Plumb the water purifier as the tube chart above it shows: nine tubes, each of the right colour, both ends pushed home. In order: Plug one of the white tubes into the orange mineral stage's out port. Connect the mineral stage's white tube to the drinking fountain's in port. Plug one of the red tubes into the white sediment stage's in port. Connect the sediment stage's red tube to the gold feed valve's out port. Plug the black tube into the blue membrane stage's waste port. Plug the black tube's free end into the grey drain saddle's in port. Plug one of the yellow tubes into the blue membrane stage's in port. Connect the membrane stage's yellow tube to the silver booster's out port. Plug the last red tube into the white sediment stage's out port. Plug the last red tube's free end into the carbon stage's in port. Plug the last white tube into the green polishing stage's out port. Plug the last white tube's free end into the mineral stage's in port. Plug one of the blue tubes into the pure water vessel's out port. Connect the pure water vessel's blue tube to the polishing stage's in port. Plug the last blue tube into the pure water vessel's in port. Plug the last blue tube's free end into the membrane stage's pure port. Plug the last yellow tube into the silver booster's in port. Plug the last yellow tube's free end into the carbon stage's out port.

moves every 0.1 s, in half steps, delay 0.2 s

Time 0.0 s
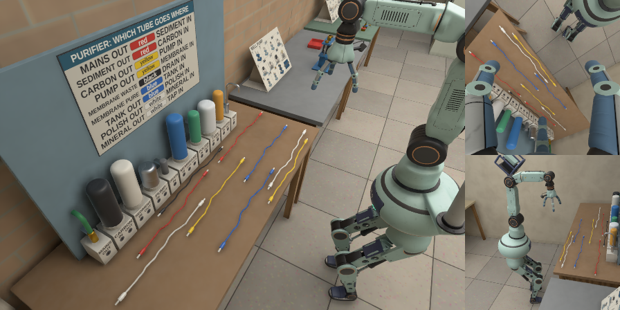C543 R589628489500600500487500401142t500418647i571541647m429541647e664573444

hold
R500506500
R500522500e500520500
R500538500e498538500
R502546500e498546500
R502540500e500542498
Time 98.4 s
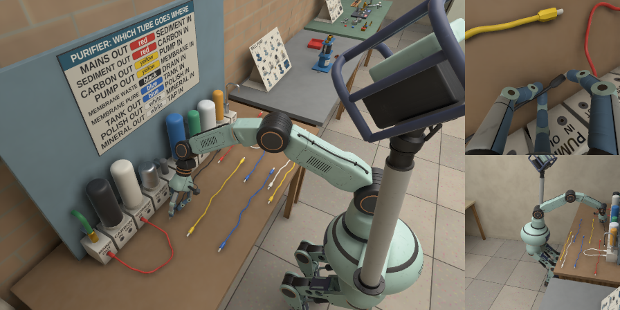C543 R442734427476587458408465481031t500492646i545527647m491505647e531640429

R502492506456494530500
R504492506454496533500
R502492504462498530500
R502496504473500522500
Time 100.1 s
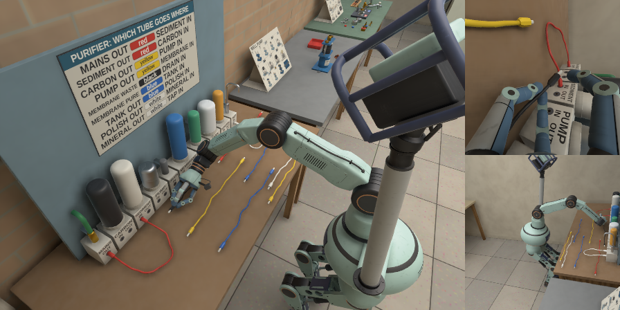C543 R442730428452544424428431505031t500492646i545526646m491505647e533648443

Ri493496504
Ri493496503
Ri493496503
Ri490494501
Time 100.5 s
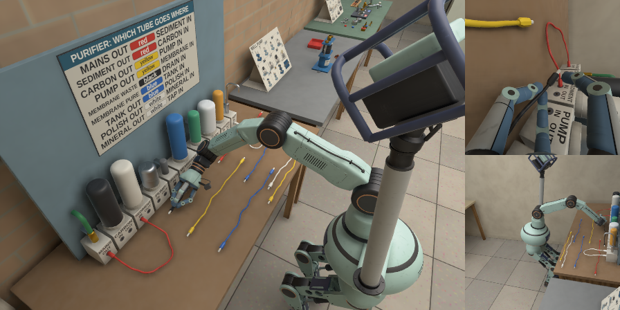C543 R442730428452544424428431505026t500492646i538522649m491505647e533648443

Ri489494500
Ri488493499
Ri488493498
Ri488493498
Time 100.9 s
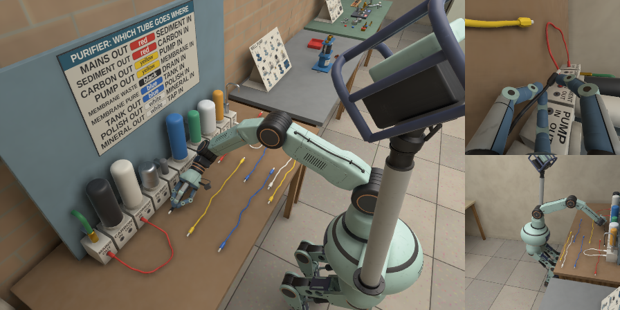C543 R443730428452544424428431505016t500492646i526515650m491505647e533648443

Ri488493497
Ri490494498
Ri489493497
Ri489493496
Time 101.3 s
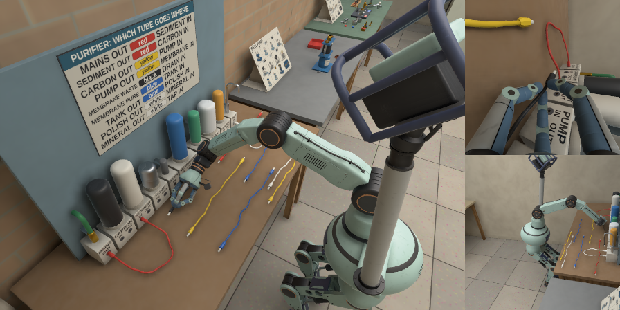C543 R443730428452544424428431505006t500492646i513507648m491505647e533648443

Ri494497498
R506496500500498498500i497499499
R522478499498496492500i498499499
R538454500497494486500
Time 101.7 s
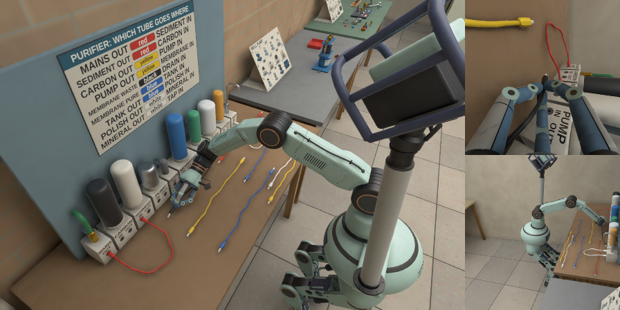C543 R443730428452544424428431505004t500492646i510506648m491504647e533648443

R549418511499490482500
R555388525503486478500
R558366535511484475500
R556354539518484473500
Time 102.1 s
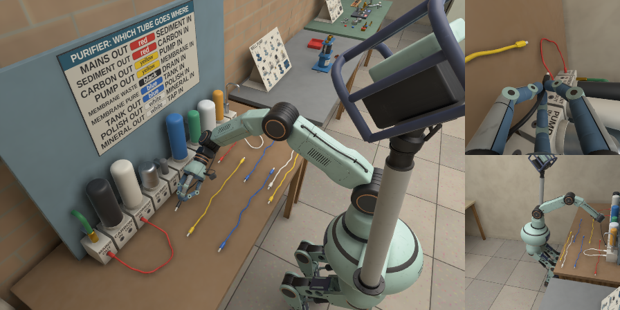C543 R451717429462548421421439501004t500492646i511506648m491505647e537639443

R550352543526488473500
R543350549532492474500
R537348550537500476500
R535352548539508478500
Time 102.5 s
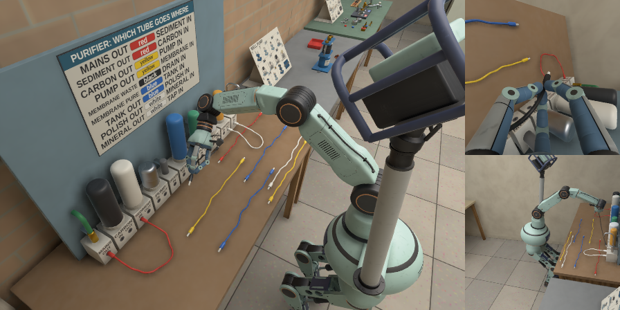C543 R463686438479566428411456486004t500492646i511506648m491505647e547623441

R542366538537518478500
R553382527531532478500
R570414506519548481500
R589442487509562486500
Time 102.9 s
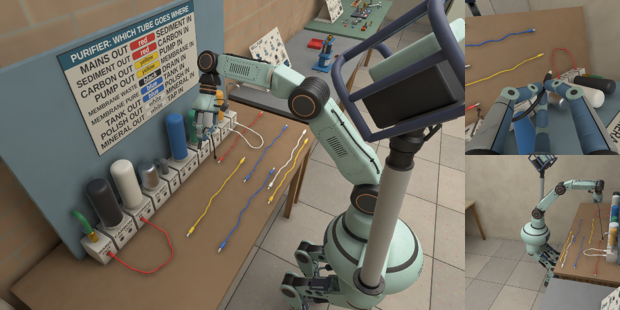C543 R474654449486587453403478489004t500492647i511506648m491505647e557609434

R604464470500572496500
R610476460498576504500
R613482458497576510500
R613484456499576516500
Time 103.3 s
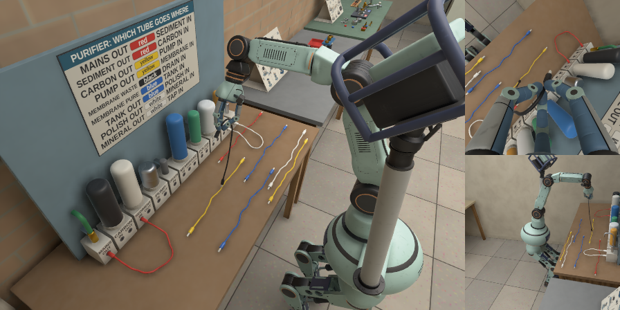C543 R494645444467588466410482539004t500492647i511505648m491505647e588589417

R611482456499574524500
R598484461500570530500i497499498
R570500474500558530500
R537520486502546528500
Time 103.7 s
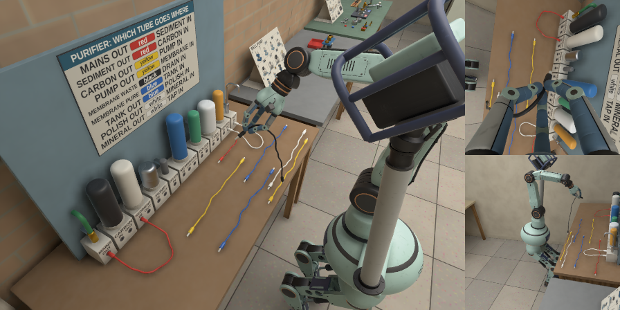C543 R514641436442581488443471577004t500492647i511505648m491504647e617585397

R500542502505534522500i497499499
R473558513507524516500
R453566521509518515500i496499498
R443570523511514513500i494498497
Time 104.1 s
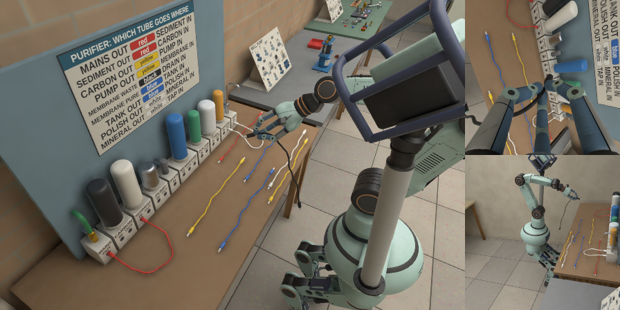C543 R518649436427567513480460590005t500492647i511506648m491504647e640590388

R439578525514512509500i492497496
R436584530516510507500i491496496
R434584538516510505500i494497498
R431588546514510505500i497498499
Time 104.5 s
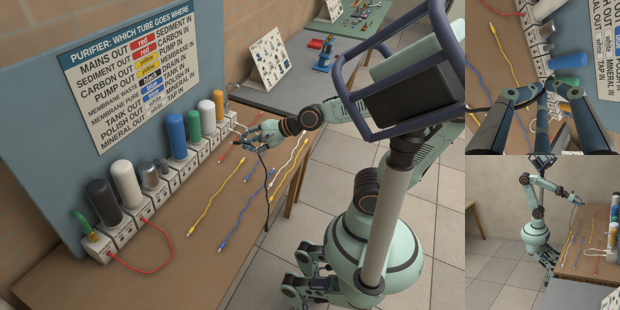C543 R505665442423559526491451587004t500492647i510506647m491504647e626586400

R437588549512510507500i498499499
R447588549510512509500
R455590550507514512500i498499499
R461588548505514514500
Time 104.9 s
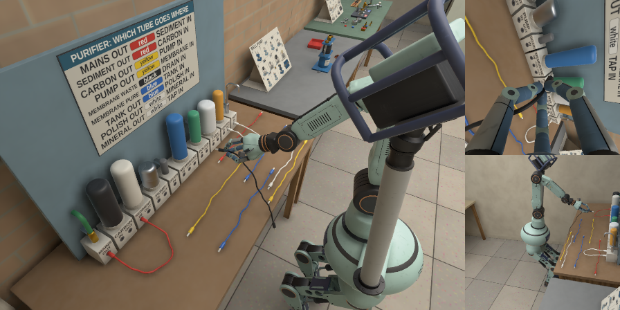C543 R494681450423554535499445583004t500492647i510506648m491504647e604585408

R465586546503512518500
R469580544501512522500
R475576545501510524500
R478574543503508526500
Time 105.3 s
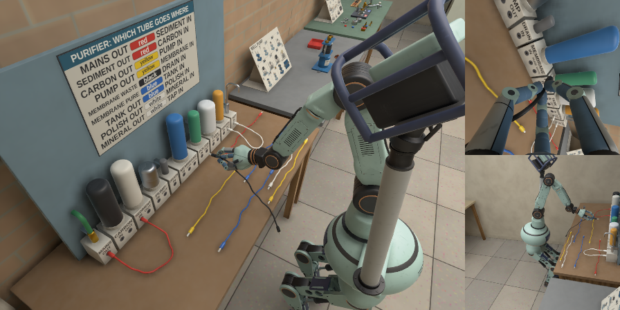C543 R486699460421543544514444581004t500492647i510506648m491504647e577593418

R476568541502506530500
R472564538500504528500m504499499
R470558534501502522500
R470552528501502516500
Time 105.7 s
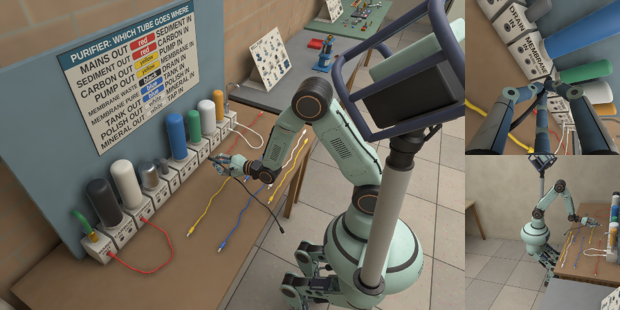C543 R480713469417527548530448580004t500492646i511506648m491504647e555609430

R471548522
R475540519
R483528513
R490518507
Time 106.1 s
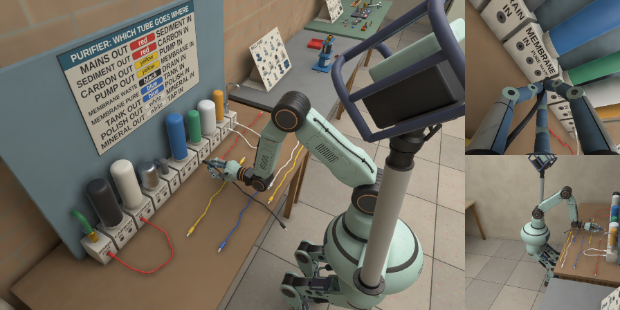C543 R474724475415519549535451580004t500492647i511506648m492504647e543625437

hold
R498502500
hold
hold
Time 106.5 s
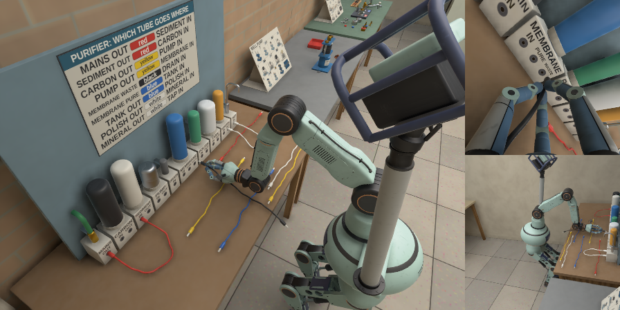C543 R472727477415519549536451580004t500492647i511506648m492504647e541630439

hold
hold
R500498502
hold
hold
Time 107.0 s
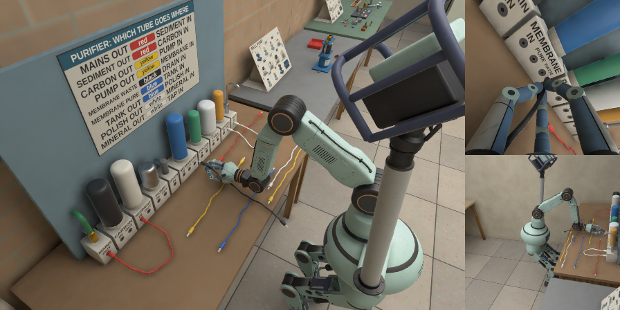C543 R472727477415519549535451580004t500492647i511506648m492504647e541630439

hold
R492508498
R484516497
R480518497
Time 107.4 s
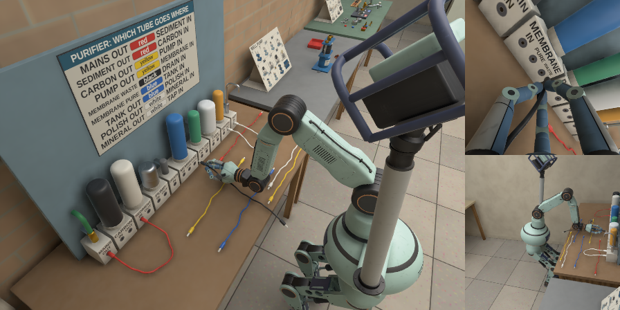C543 R471727477415519549535451580004t500492647i511506648m492504647e540630439

R482516497
R490510497
hold
hold
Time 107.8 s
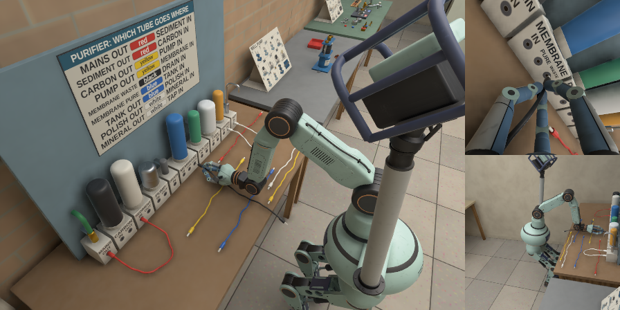C543 R468730476415519550536451579004t500492647i511506648m492504647e538633438

hold
R496500502
R492502506
R492504508
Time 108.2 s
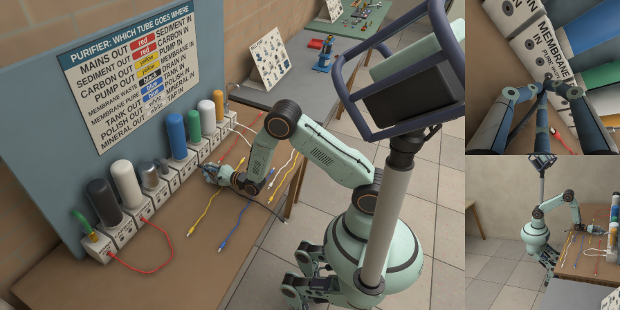C543 R468731476415519549535451580004t500492647i511506648m492504647e538634438

R491502510
R493502514
R491502516
R485502517
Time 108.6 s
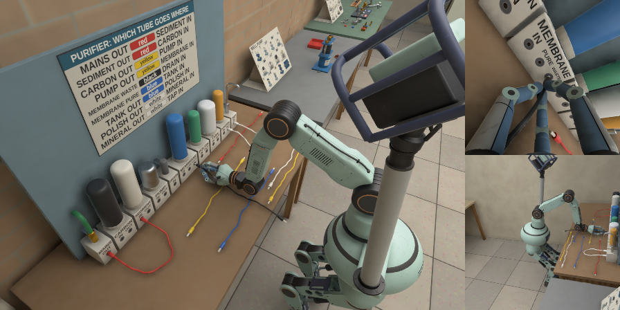C543 R466731478415519549535451580004t500492646i511506648m492504647e538634439

R479500517
R477498515
R473498517i497500499
R473500517i495501499
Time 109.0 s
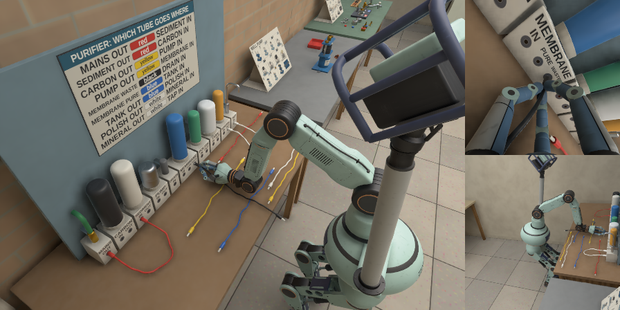C543 R464732480415519549535451580003t500492646i510505647m492503646e538636440

R477500515t500503499i492500498m505501499
R481500511t500504499i490500498m509502498
Rt500505498i488500498m514503496
R492502508t500507497i487500498m519504494
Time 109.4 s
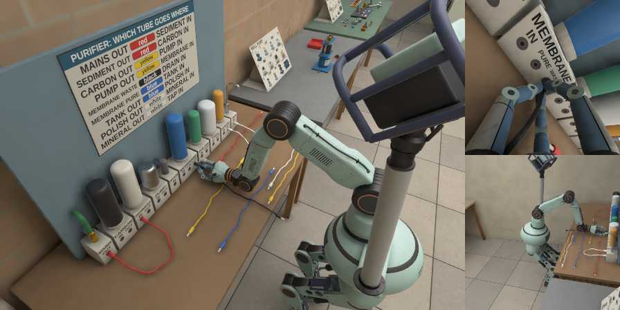C543 R462731482415519549535451580004t500492646i510505646m489502647e537636440

R500502502t500507496m521503492
R506502498
R510502497t500499500i498498498m505499497
R510500499i498497497m507497495
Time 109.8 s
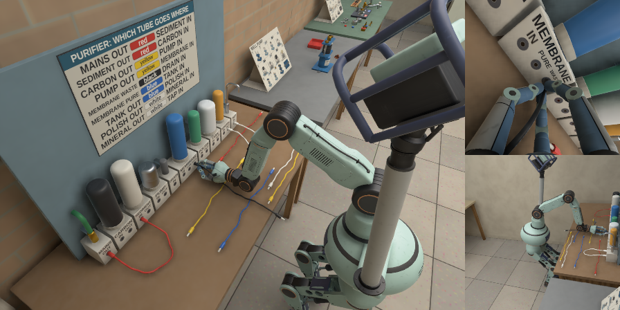C543 R462731481415519549535451580003t500495646i510507649m491505648e537636440

Ri500497497m508496494
Ri497497496m508496494
Ri494497495m505498497
Ri490497494m503499498
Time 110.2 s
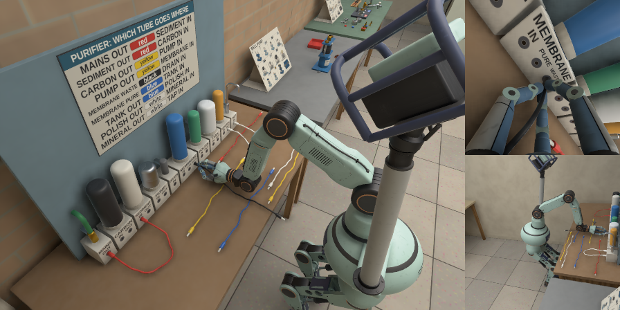C543 R463731481415519549535451580004t500493646i512506648m492504647e538636440

Rt500489499i503502498m492505500
Rt500488499i508505499
Rt500486501i508505501m492506500
Rt500481502i505504502
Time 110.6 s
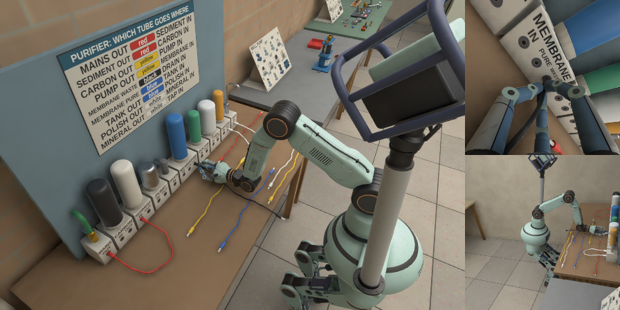C543 R463731481415519549535451580006t500490646i511505645m490504646e538635440

Rt500480502
Rt500480501
Rt500480499
hold
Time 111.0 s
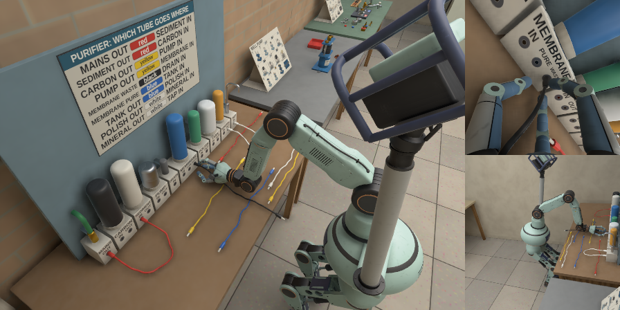C543 R464731481415519549535451580033t500468647i519510647m483510646e538635440

hold
hold
hold
R504490496
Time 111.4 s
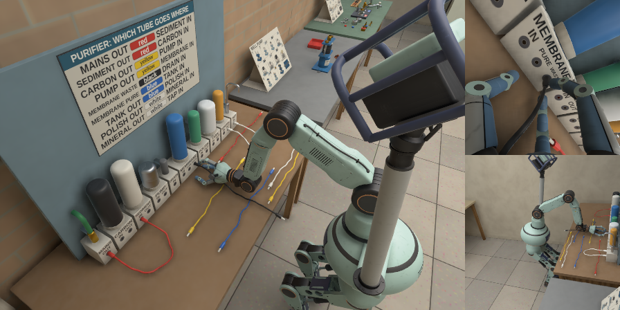C543 R464731481415519549535451580047t500448647i519510647m482510646e538635440

R510476493500500498500
R519462489500498494500
R523454487503498486500
R523460489503494474500
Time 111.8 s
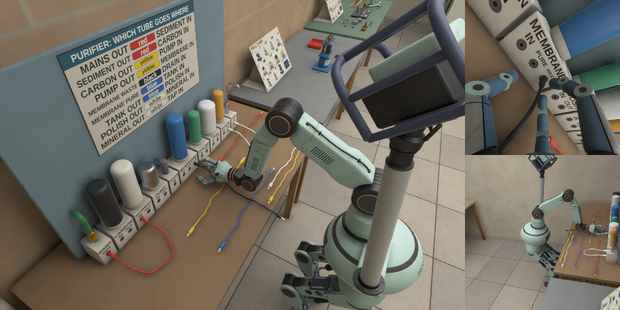C543 R466727479415520549534450580047t500448646i519510647m482510646e541630438

R519468491504490462500
R516474493504488456500
R517478491505486454500
R515480491505484454500
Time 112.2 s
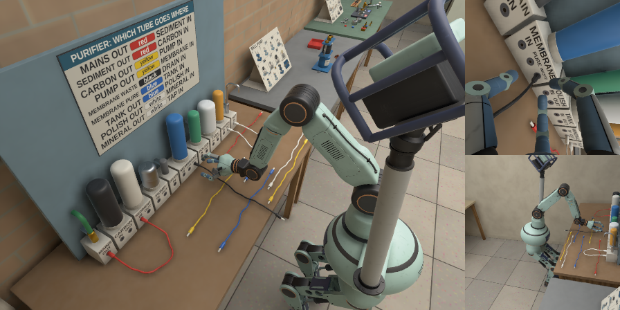C543 R470720477420539545515441579047t500448646i519510647m482510646e551615434

R514478493504482456500
R514478493500484458500
R514480493496484460500
R514480493494484462500
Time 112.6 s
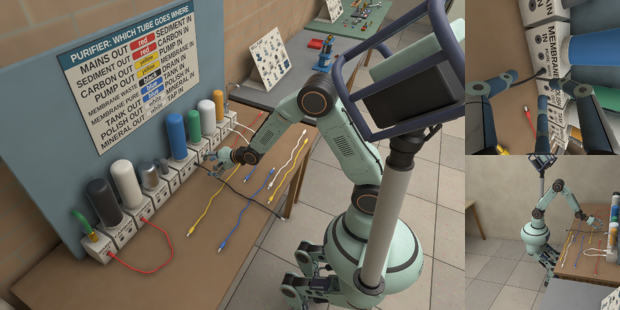C543 R474717475429560538489438577047t500448646i519510647m482510646e559607430

R512484495492486463500
R504490498492488463500
R496502502492486463500
R490512505492482465500
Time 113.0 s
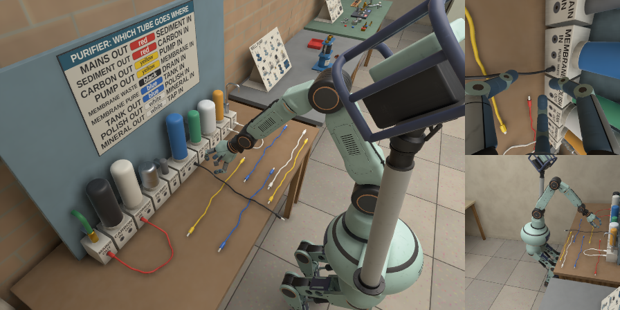C543 R477713474448581527462449577047t500448646i519510647m482510646e565601428

R485516509492480465500
R481518509494476466500
R481520509494472466500
R483520509494470468500
